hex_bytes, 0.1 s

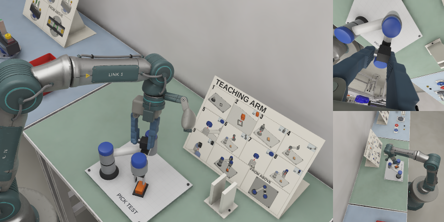R -54 935 800, -12 94 -31, 95 2 -31, 34. Base. Camera 1134, 0 70 71, 100 0 0

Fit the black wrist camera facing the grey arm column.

80D803821800800800FFF800800800
